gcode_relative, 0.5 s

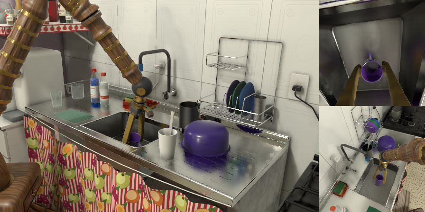R 661 180 68, -16 23 -96, -70 -71 -6, 85. Camera 675 -1177 719, 8 94 -32, 100 -9 1

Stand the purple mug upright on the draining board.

G91 G1 X0.1 Y0.0 Z5.7 A0.0 B0.0 C0.0 S74.7
